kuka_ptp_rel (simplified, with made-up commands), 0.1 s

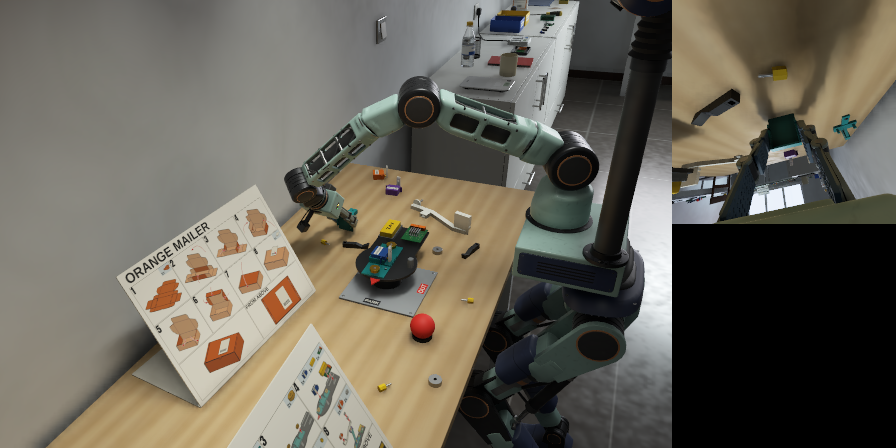R joints -20 62 -4 71 -40 73 -46, 597 -7 42, -6 -71 -70, 100 -8 0, 46. Torso joints 287. Base. Camera -34 1289 865, 39 -77 -50, -90 -43 -4

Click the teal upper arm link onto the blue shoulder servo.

PTP_REL {A1 -0.05, A2 -0.80, A3 -0.01, A4 0.49, A5 0.03, A6 0.25, A7 -0.17}
GRIP(35.9)
